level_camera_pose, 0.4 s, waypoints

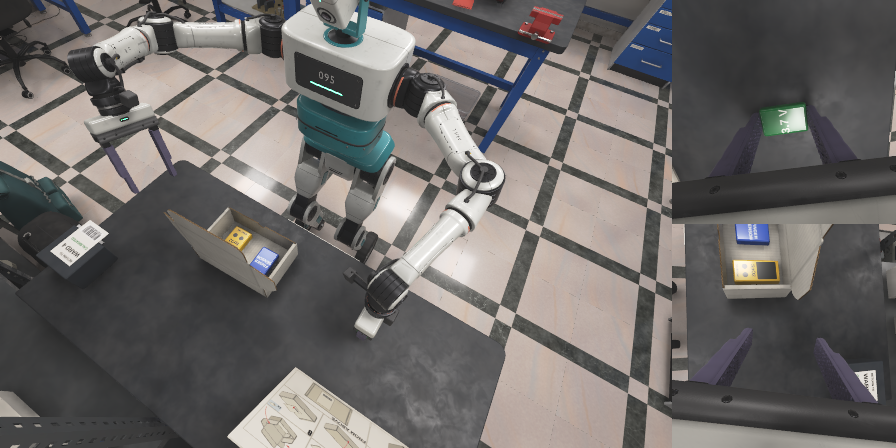R -416 640 505, 20 90 -39, -67 -17 -72, 86. L 132 833 209, 0 100 0, 53 0 85, 61. Base. Camera 847, 5 85 52, 100 -6 0
R396660376520590461433483428086 L533708302500600500553500585061 B500500500

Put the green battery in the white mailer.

L530694304500600500552500585055
